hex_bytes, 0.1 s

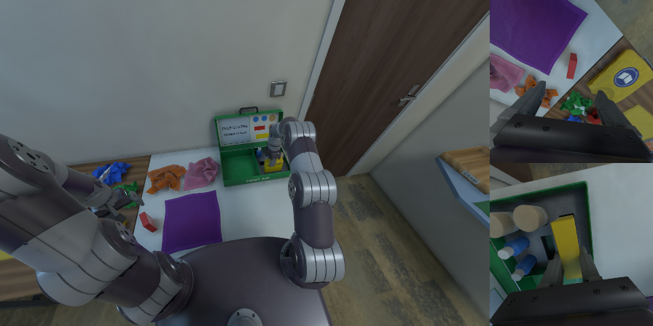R 149 720 577, 0 100 -1, 19 -1 -98, 31. L -446 593 243, -11 98 14, -79 0 -61, 94. Base. Head -9 52. Camera 837, 0 78 62, 100 0 0

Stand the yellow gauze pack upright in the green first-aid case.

803802814800800800ADB800800800800800800000800800800800800
